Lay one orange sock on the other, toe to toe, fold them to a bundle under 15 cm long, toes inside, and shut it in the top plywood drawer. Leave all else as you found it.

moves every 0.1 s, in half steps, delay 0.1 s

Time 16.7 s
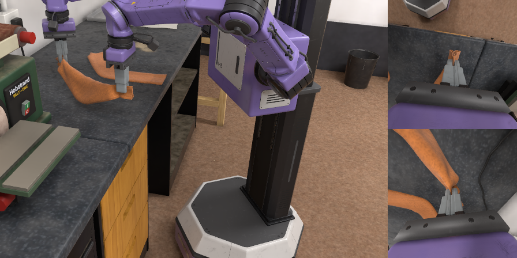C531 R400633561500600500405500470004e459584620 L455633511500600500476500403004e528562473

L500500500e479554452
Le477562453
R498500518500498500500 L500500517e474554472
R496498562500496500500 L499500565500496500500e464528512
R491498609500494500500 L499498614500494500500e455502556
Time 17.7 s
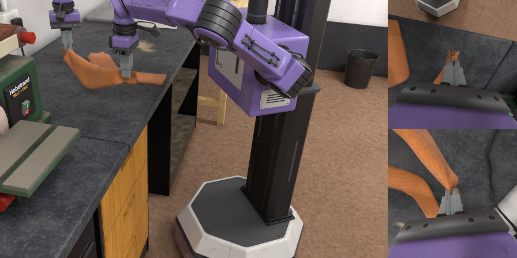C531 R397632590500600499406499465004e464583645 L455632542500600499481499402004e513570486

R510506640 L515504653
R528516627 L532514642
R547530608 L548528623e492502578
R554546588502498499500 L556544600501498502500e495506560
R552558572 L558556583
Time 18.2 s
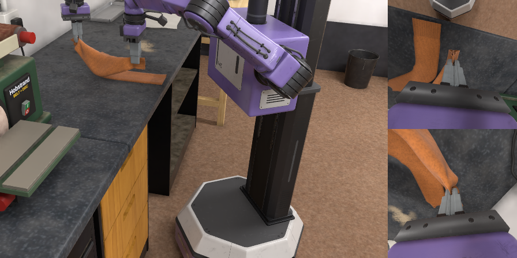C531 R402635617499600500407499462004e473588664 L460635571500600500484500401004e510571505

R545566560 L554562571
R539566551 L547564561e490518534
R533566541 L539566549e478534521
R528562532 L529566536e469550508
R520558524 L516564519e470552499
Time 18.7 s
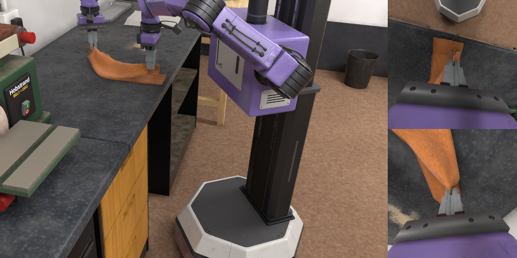C531 R410647628500600500408500462004e480596674 L469646584500600499485499401004e508573512

R515550518 L508554510502500499500e478542498
R509532512 L503534503
hold
hold
R501506502499500498500 L500506500
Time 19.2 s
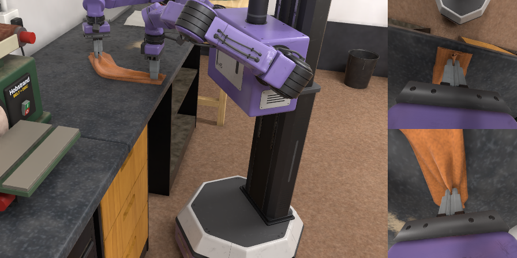C531 R413656631499600500408500462004e483601677 L472656587500600500485500401004e504581512

hold
hold
R501506502500500500540 L500506500499500498540
R500506500500500500540 L500506500499500498540
R500504500500500500536 L500506500500500500540
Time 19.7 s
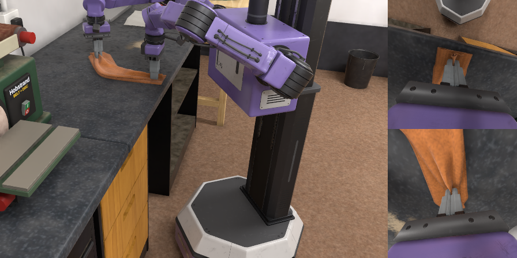C531 R413656631500600500408500462027e483601678 L472656587500600500485500401018e504581512

R500500500499502498500 L499496498500500500525
R500486500499512498500 L499466496
R498470501500524500500 L500436489500498500500
R498460501500536500500 L510428455507494502500e518458437
R500460500500544500500 L523440416514488503500e524458385
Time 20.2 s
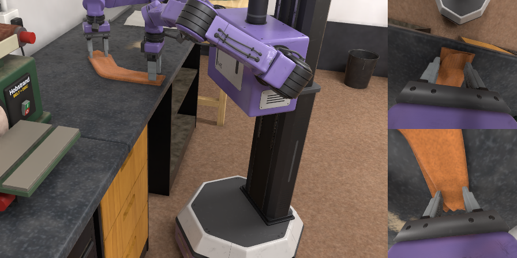C531 R413654631500600500405500469048e483600677 L471650586500600500485500401058e506577509

R500470500500552500500 L533460380520482503500e534468339
R499480498502556499500 L538472361526482501500e549484318
R499488503502560499500 L538486354535480501500e566508300
R499492503500562500500 L533496354543480505500e585538289
R499494503500564500500 L526516359555478509500e608578282
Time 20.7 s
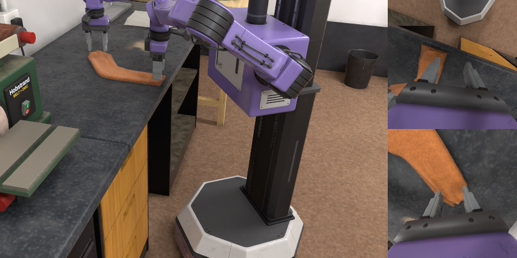C531 R413649632500600500400500506048e483599677 L478643562496598518497518402058e516575472

R500494500500564500500 L522536365566476515500e637616290
R501496502500564500500 L517558373572474519500e665648311
R501496502500564500500 L514574383574470525500e687662352
R500496504500564500500 L511588391569466529500e700656396
R500498504500562500500e500500500 L508598398562462532500e697634438
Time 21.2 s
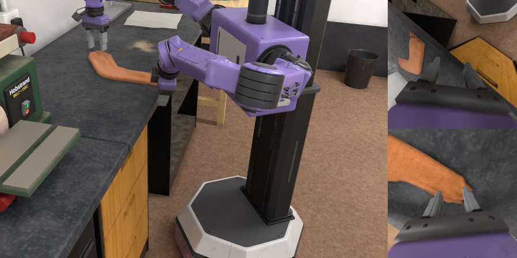C531 R412647632500600500413500550048e483600677 L481652535478578559507562422058e549603435

R499502503500562500500 L497612411552456535500
R499508503500562500500 L490620425544450535500
R499514503502556499500 L485614444536448531500
R499520503502548499500 L481600458531450524500e511528500
R500522500500542500500 L481586467528452521500e473520502
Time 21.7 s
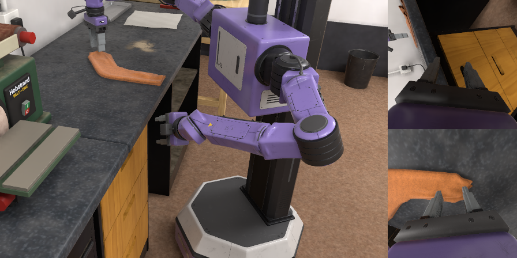C531 R412649633500600500443500582048e483600677 L480675519442545568510587451058e571619432

R500530500500530500500 L470572462531446520500e457530504
R500538500 L458558454537438518500
R500538500 L434542453545432517500
R500534500 L412528455551432516500
R500522500 L419516469541448512500
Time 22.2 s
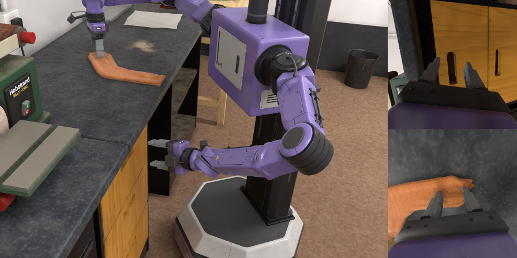C531 R412654633500600500457500590048e483602678 L474687512417523550512596476058e564625433

L449508484524470508500
R500510500500500500500
hold
hold
hold
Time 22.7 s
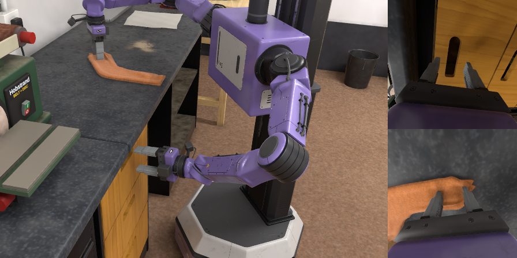C531 R412656633500600500457500590048e483602678 L464689508406510533510599496058e554632436

hold
hold
L494498502
hold
hold
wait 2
